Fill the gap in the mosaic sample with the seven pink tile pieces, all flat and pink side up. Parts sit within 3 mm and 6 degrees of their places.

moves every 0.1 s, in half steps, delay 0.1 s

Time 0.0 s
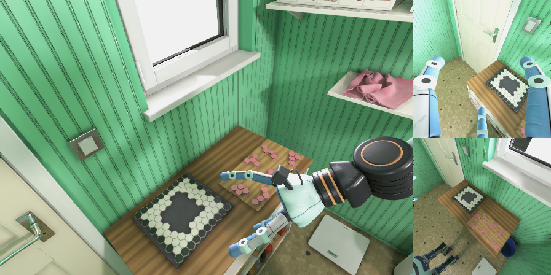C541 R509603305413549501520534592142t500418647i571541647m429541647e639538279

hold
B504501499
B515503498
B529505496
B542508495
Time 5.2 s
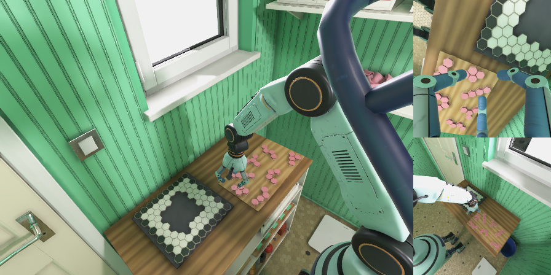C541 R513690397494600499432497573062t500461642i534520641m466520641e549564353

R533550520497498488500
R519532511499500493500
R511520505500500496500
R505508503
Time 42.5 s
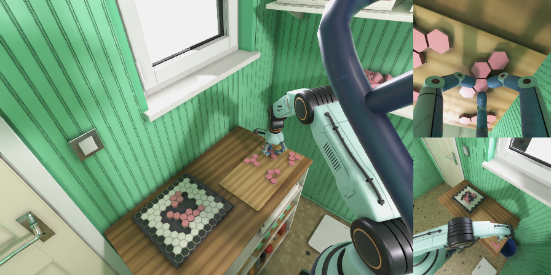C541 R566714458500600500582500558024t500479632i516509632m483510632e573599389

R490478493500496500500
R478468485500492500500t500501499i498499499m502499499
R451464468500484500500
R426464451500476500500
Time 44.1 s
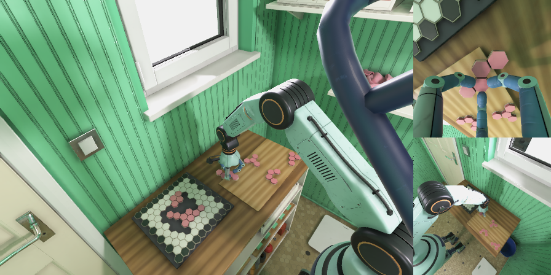C541 R504705414500600500522500598024t500479632i516509633m483510632e539582364

R412500438500470500500
R410500439499468502500
R410500439499470502500
R410500439499470502500
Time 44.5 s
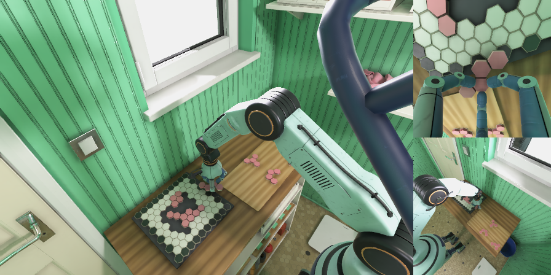C541 R484705400500600500498500600023t500479632i516509633m483510632e529584356

R412502438499470502500
R413504441499470502500
R432512452500476500500
R450520465500484500500
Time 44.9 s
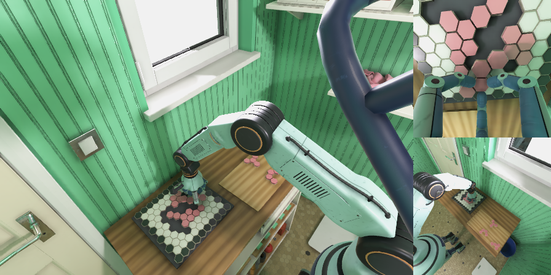C541 R465705387500600500476500597023t500479632i516509633m483510632e520590350

R472520480499492502500
R488516492499496502500
R496510498
hold
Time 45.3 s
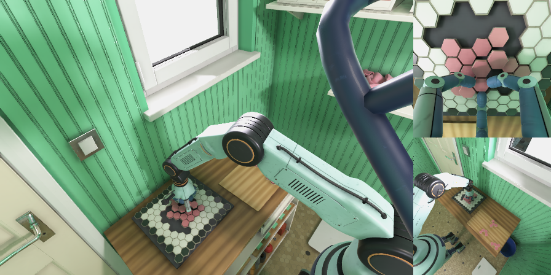C541 R460709383500600500470500595023t500479632i516509633m483510632e518593349

hold
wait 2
R500502500
R500504500500498500500
R498506499
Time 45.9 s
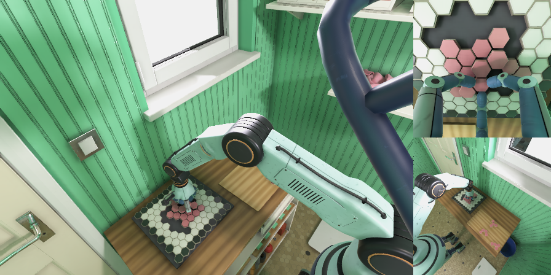C541 R460710383500600500470500595023t500479632i516509633m483510632e518594349

R497506501
R500508500
R500510500
R500508500
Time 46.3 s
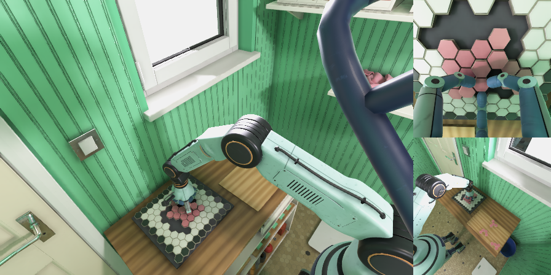C541 R460712383500600500469500595023t500479632i516509633m483510632e517595349

R500506500
hold
hold
hold
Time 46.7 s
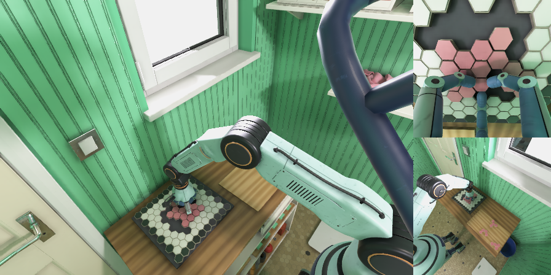C541 R460713383500600500469500595023t500479632i516509633m483509632e517595349

Rt500501499i499499499m501499499
Rt500501500i499500500m500500501
Rt500498500i502501500m498501500
Rt500495500i504502500m496502500
Rt500494500i508504500m494503500
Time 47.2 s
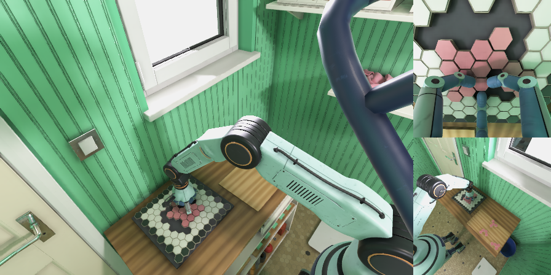C541 R460713383500600500469500595027t500477632i518509633m481510632e517595349

Ri506504500m495503500
hold
hold
Rm500501500
hold
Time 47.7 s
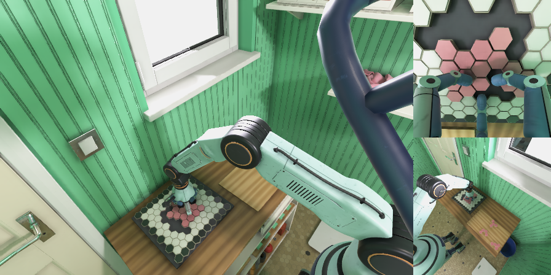C541 R460713383500600500469500595038t500473632i523513633m477514632e517595349

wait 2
R507484503
R522470510500498500500
R553464523500494500500
R581466534500492500500
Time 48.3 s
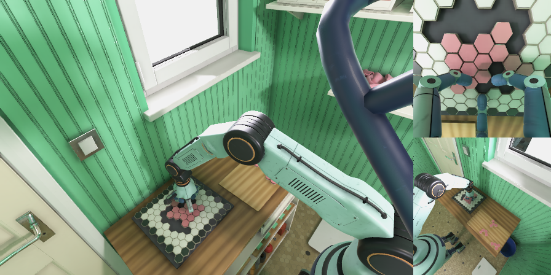C541 R465707386500600500467500595038t500473632i523513633m477514632e521589350

R596478540498492499500
R602490542498492499500
R600498541500492500500
R600500541501492498500
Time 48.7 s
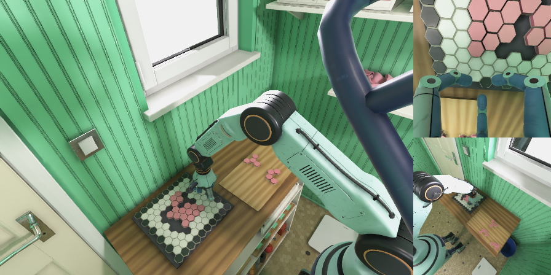C541 R487705395499600500461500592038t500473632i523513633m477514632e532580355

R600500541501490498500
R600500541501490498500
R600500541500492500500
R602500542498492499500
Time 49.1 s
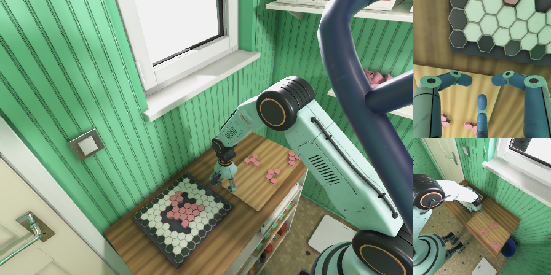C541 R509705404499600500455500589038t500473632i523513633m477514632e543575361

R601500544499492497500
R600500541501492498500
R602500542501490498500
R600500541500490500500
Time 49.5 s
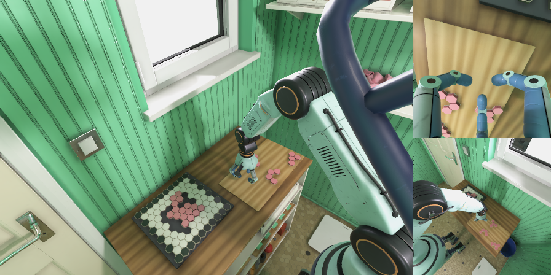C541 R532705414500600500449500586038t500473632i523513633m477514632e554574367

R599500543500492500500
R596502540501492498500
R577508533501494498500
R557514525501496498500
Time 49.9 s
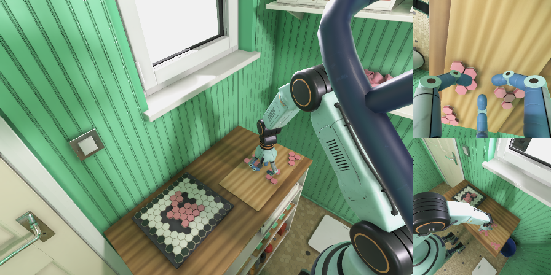C541 R552705423499600500444500583038t500473632i523513633m477514632e564574372

R533516514
R515516505
R504510502
R500504500500498500500
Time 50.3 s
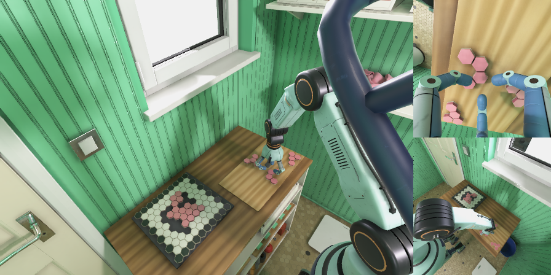C541 R557708425500600500443500582038t500473632i523513633m477514632e566577375

hold
hold
hold
R503506499
R505514498
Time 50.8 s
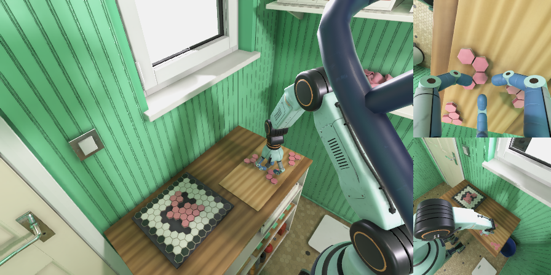C541 R557709425500600500442500582038t500473632i523513633m477514632e566577375

R504522497
R501524498
R500520500
R500514500
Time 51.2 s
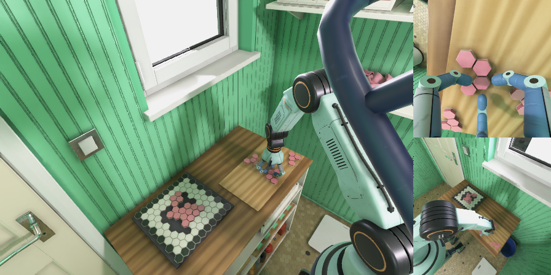C541 R557714424500600500442500582038t500473632i523513633m477514632e566580377

R500508500
hold
hold
R500500500t500505500i495498500m504498500
hold
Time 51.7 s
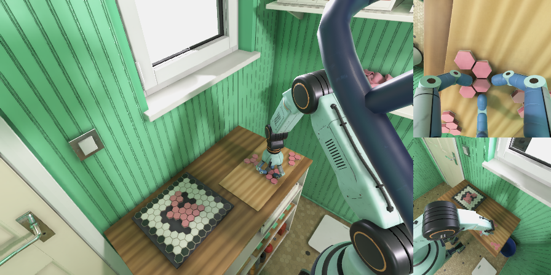C541 R557715424500600500442500582037t500474632i523513633m477513632e566581377

Ri495497500m504497500
Rt500503500i496497500m504497500
Ri496497500m504497500
Rt500503500i495497500m504498500
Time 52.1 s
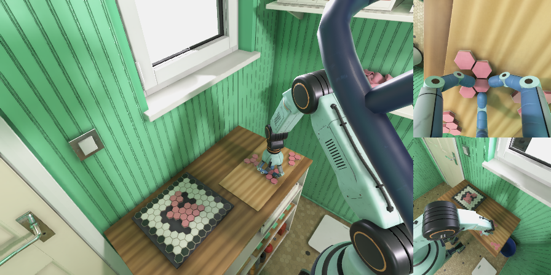C541 R557715424500600500442500582025t500479632i517510633m482510633e566581377

Rt500503501i499500500m500501500
Rt500499500i498499499m502499499
Rt500501498i495497496m505497497
Rt500502498i494496496
Rt500502499i495498498m504498498
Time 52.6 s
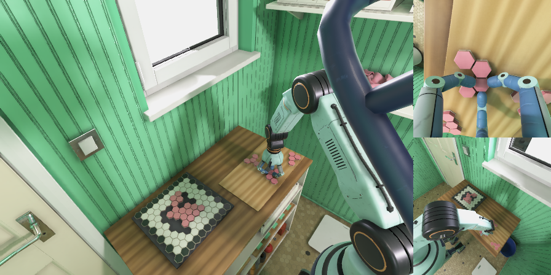C541 R557714424500600500442500582023t500479632i516509633m483509632e566580377

Ri495498498
Rm505498498
Ri495498497
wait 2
R500498500
R498490499
R488478497500498500500
R476470491500496500500
R450464480500492500500
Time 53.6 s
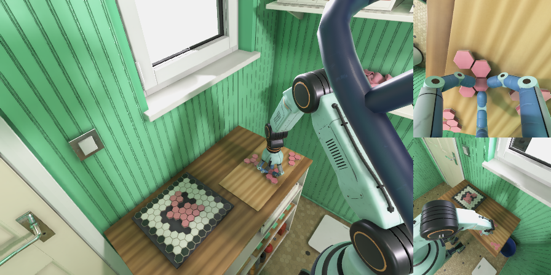C541 R556711424500600500442500581023t500479633i516509633m483509633e565577375

R427464472500488500500
R412472467500484500500
R406486464500484500500
R406496464500484500500
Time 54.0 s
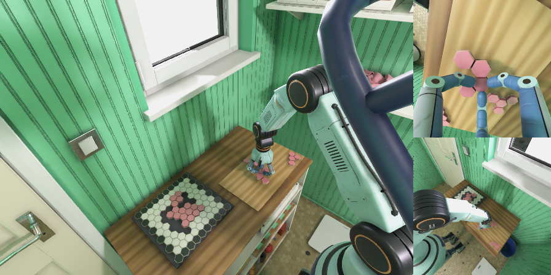C541 R539705417500600500434500575023t500479633i516509632m483509633e556573368

R405498463497482501500
R405500463497482501500
R405500461500484500500t500503498i496498498
R405500463500484500500
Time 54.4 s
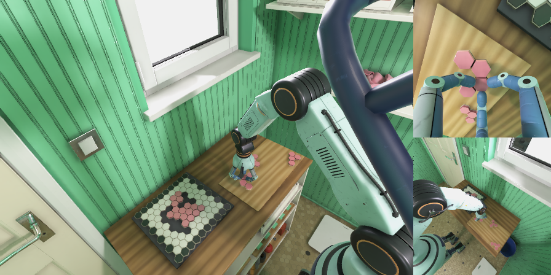C541 R518705409501600500425501566023t500479633i516509632m483509633e545575363

R403500462499484502500
R405500463499484502500
R406500464499482502500
R406500464499484502500
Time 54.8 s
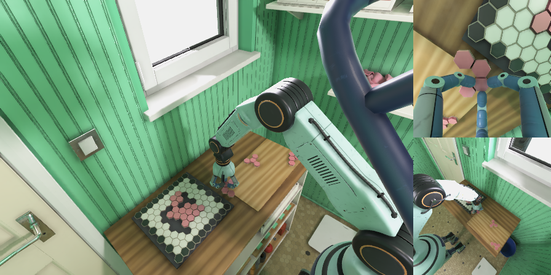C541 R497704400501600500417501556023t500479633i516509633m483509633e535579358

R403500462499484502500m504497497
R405500461500484500500
R405502461500482500500
R406500464501482503500
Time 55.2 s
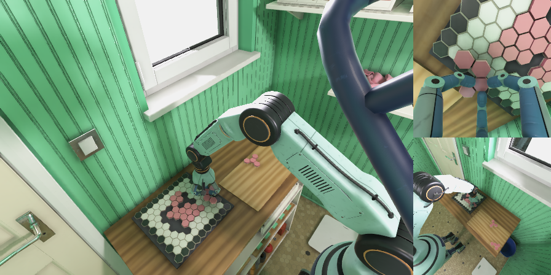C541 R476704392501600500411501545023t500478633i516509633m483509632e525585352

R406500464499484502500
R406500464499484502500
R403502462499484502500
R406504464500484500500
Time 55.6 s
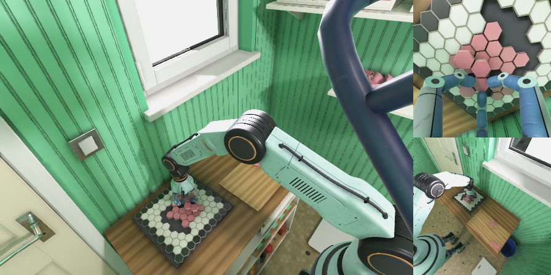C541 R455704383501600499406501533023t500478633i516509633m483509632e516595347

R409506463500484500500
R428512470501486503500
R446520479501490503500
R471520491
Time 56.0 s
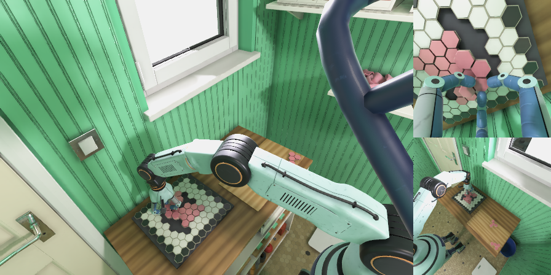C541 R437706376501600500403501522023t500478633i516509633m483509632e508610343

R488516497499498502500i497497498
R496508498
R500504500
hold
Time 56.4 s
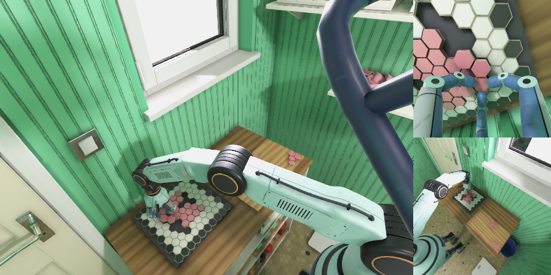C541 R434709375500600499402500521023t500478633i516509633m483509632e507613343

hold
hold
R499502502
R499504502500502500500
R500506500
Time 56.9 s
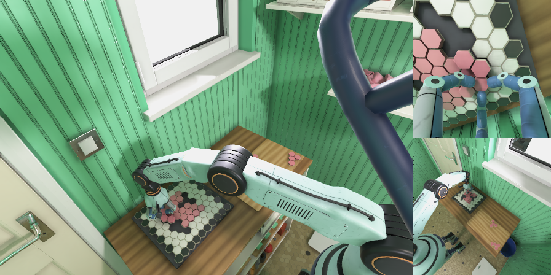C541 R434710375500600499402500521023t500478633i516509633m483509632e507614343

R500508500500502500500
R500510500
R500510500t500504497i497498499m503497498
R500508500
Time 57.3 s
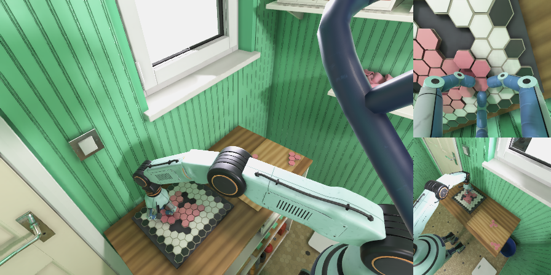C541 R434712375500600499403500522023t500478633i516509633m483509632e507615343

R500506500
R500504500
hold
hold
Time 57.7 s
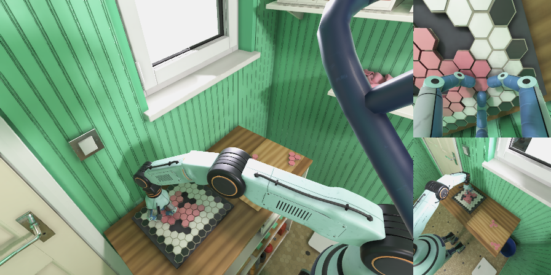C541 R434713375500600499403500522023t500479632i516509633m483509632e506616343

Rt500502499i498498499m502499499
Rt500500501i500499500m501500500
Rt500498500i502501500m498501500
Rt500495500i504502500m496502500
Rt500492501i508505500m493504500
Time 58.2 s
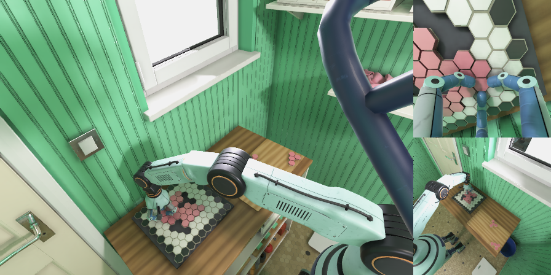C541 R434713375500600499403500522025t500478632i517509633m482509633e506616343

Rt500492501
Rt500494501i504503499
Rt500496501
Rm500501500
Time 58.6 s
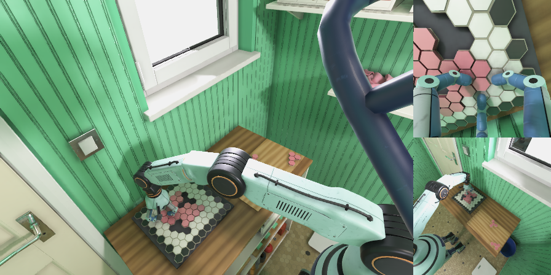C541 R434713375500600499403500522040t500470632i524513633m476513633e506616343

hold
hold
Rt500500501
hold
Rt500501501
hold
hold
R497502501t500501501
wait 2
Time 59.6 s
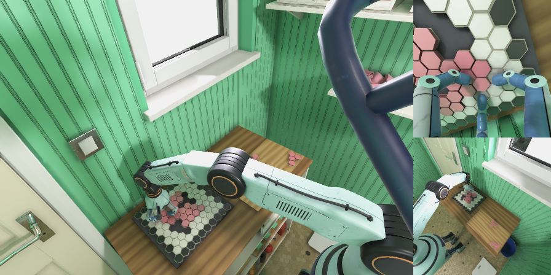C541 R434713375500600499403500522040t500471633i524514632m476514633e506616343

hold
R507488503500502500500t500496501i503502500m497502500
R520472510500504500500t500495501
R549462523500510500500t500498499
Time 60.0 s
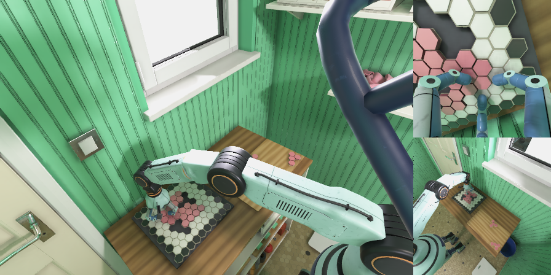C541 R436710376500600499403500524044t500468634i526515632m475515633e508612343

R577464535500516500500
R593476542500518500500
R595490543500520500500t500501500
R595498543501520498500
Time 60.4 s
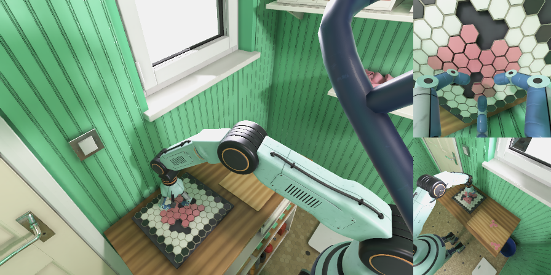C541 R455705385499600500407499537046t500469633i527515632m474516633e517594349

R595498543499518497500
R596498544498520499500
R596498546500520500500
R595500543501518498500
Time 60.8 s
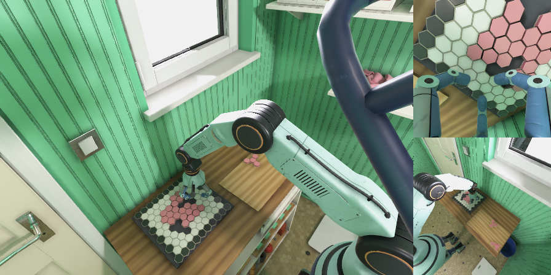C541 R476705395499600499414499550045t500469633i527515632m473516633e527585355

R595500543501518498500
R596500544501520498500
R596500544499520497500
R598500545499520497500
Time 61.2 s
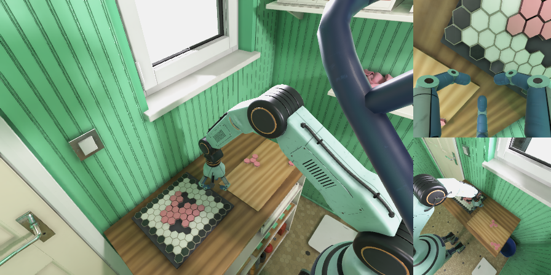C541 R497705405500600500422500562045t500469633i527515632m473516633e537580360

R596500544500520500500
R596500544500520500500
R595500543501520498500
R595498543501520498500
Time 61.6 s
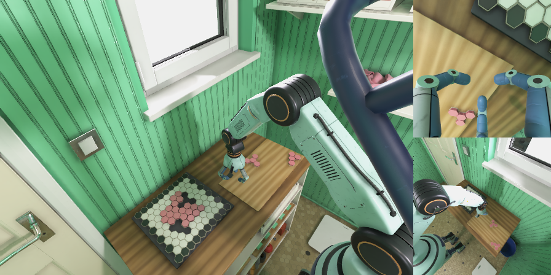C541 R519705415499600499432500574045t500469633i527515632m473516633e548577366

R594498545501518498500
R596500546501518498500
R596502544500520500500
R595500543500520500500
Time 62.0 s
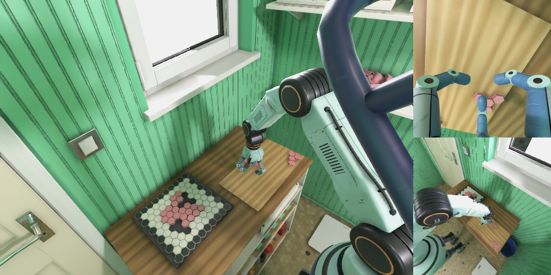C541 R540705425499600499444500583045t500469633i527515632m473516633e558577372

R595500543501520498500
R596500544501520498500
R595500543501518498500
R595500543501518498500
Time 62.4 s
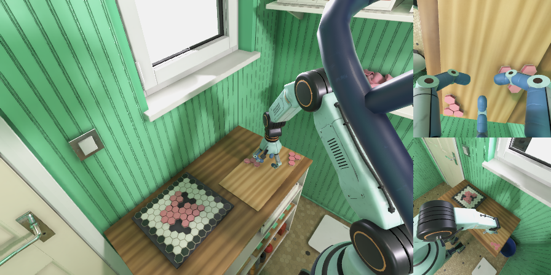C541 R561705435500600500457500590045t500469633i527515632m473516633e569579377

R595500543500520500500
R596502544500520500500
R591504541501518498500
R575510534501516498500
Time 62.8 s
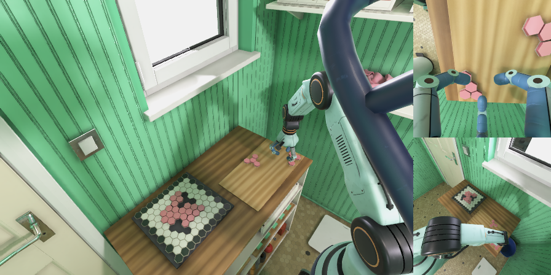C541 R582705444499600499470500596045t500469633i527515632m473516633e581583382

R556514527501512498500
R532516516
R514514507501502498500
R504510502
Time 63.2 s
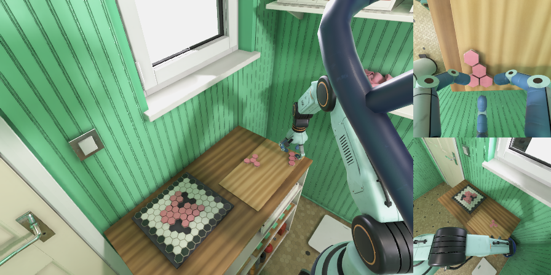C541 R590708448500600499476501597045t500469633i527515632m473516633e585587385

hold
hold
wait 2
R501504498
R504510497
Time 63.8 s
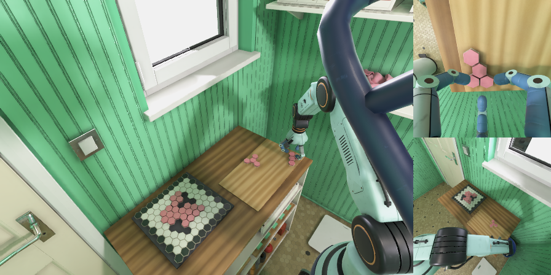C541 R590709448500600500476500597045t500469633i527515632m473516633e585588385

R504514495
R504516497
R503516499
R501516498
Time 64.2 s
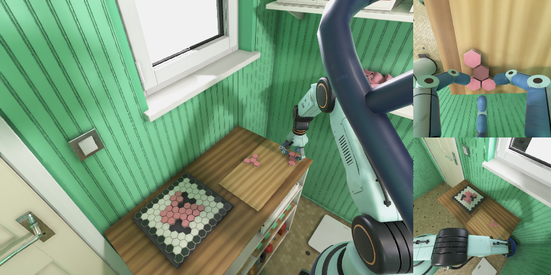C541 R591712448500600500476500597045t500469633i527515632m473516633e585590386

R500514500
R500510500
hold
R500502500
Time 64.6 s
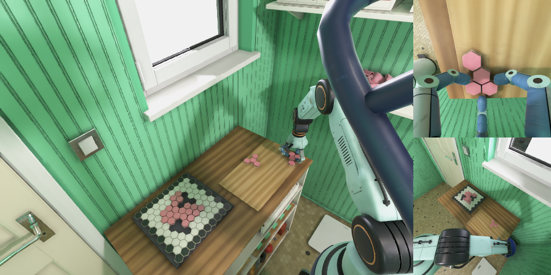C541 R591714448500600500476500597045t500469633i527515632m473516633e585591387

hold
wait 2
Rt500503500i496498500m504497500
hold
Ri496498500m504497500
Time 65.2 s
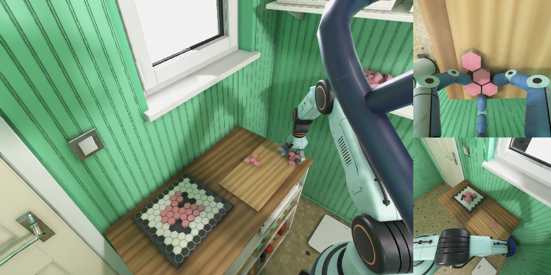C541 R591715448500600500476500597040t500471633i525514632m476514633e585591387

Rt500506500i496498500m505498500
Ri496498500m505498500
Ri496498500m505498500
Rt500499499i500500499m501499499
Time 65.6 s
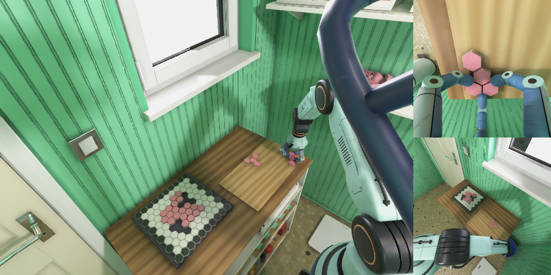C541 R591714448500600500476500597033t500475633i522512633m479512634e585591387

Rt500501498i497498498m504497497
Rt500502498i495497497m505496496
Rm505497497
Ri495498498
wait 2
R498494499
R496488498
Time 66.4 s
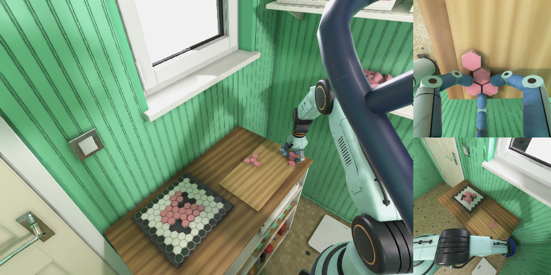C541 R591714448500600500476500597033t500474633i522512633m479512633e585591387

R490478493500498500500
R476470484500492500500
R450464470499482502500
R424464455499474502500
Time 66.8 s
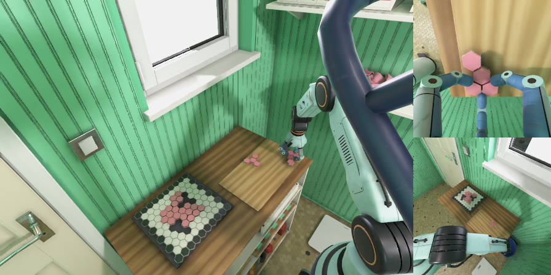C541 R585708444500600500469500595033t500474633i522512633m479512633e582584383

R412476447500472500500
R409490445500470500500
R407496444498470499500
R409498445498470499500
